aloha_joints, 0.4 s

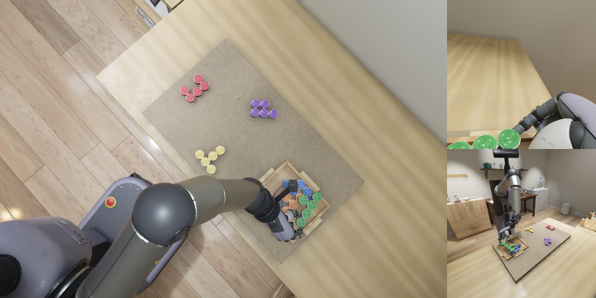R joints 128 -2 -19 109 106 37 22, 447 -411 76, 46 -42 -78, -66 -75 1, 10, tips 12 23 105, 13 54 106, 6 38 53, -9 36 47. Torso joints 735. Base. Camera 381 -213 998, 11 8 -99, 61 -79 1
[2.233, -0.030, -0.340, 1.904, 1.858, 0.643, 0.377, 0.13, 0.012, 0.023, 0.105, 0.013, 0.054, 0.106, 0.006, 0.038, 0.053, -0.009, 0.036, 0.047, 0.735, 0.000, 0.000, 0.000]

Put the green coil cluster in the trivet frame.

[2.204, 0.068, -0.296, 1.787, 2.033, 0.797, 0.299, 0.00, 0.014, 0.035, 0.102, 0.014, 0.043, 0.102, 0.006, 0.037, 0.054, -0.009, 0.035, 0.047, 0.735, 0.000, 0.000, 0.000]
